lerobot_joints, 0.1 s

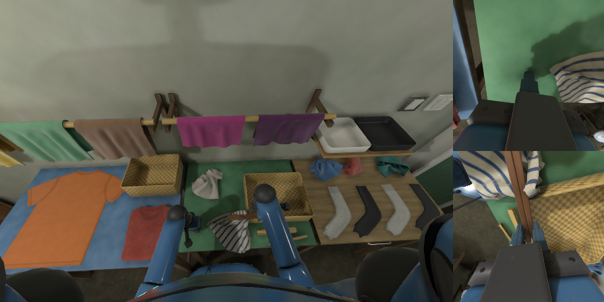R joints -13 -11 115 -6 -106 -77, 359 -175 890, 0 -11 -99, 100 -4 0, 21. L joints -10 -14 101 12 -85 9, 338 125 794, 0 -21 -98, -1 -98 21, 0. Torso joints 765. Base. Head -3 52. Camera 105 -4 1685, 62 -3 -78, -5 -100 0
{"right_j1.pos": -13.0, "right_j2.pos": -10.6, "right_j3.pos": 115.5, "right_j4.pos": -6.2, "right_j5.pos": -106.2, "right_j6.pos": -76.7, "right_grip.pos": 22, "left_j1.pos": -9.7, "left_j2.pos": -14.1, "left_j3.pos": 100.6, "left_j4.pos": 11.9, "left_j5.pos": -84.5, "left_j6.pos": 8.5, "left_grip.pos": 0, "t1.pos": 764.9, "forward.pos": 0.0, "left.pos": 0.0, "turn_left.pos": 0.0, "pan.pos": -3.0, "tilt.pos": 51.6}

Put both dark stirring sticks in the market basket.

{"right_j1.pos": -13.0, "right_j2.pos": -10.6, "right_j3.pos": 115.5, "right_j4.pos": -6.2, "right_j5.pos": -106.2, "right_j6.pos": -76.7, "right_grip.pos": 16, "left_j1.pos": -10.5, "left_j2.pos": -14.2, "left_j3.pos": 102.1, "left_j4.pos": 11.8, "left_j5.pos": -85.7, "left_j6.pos": 9.6, "left_grip.pos": 11, "t1.pos": 764.6, "forward.pos": -0.1, "left.pos": 0.0, "turn_left.pos": 0.0, "pan.pos": -3.0, "tilt.pos": 51.6}
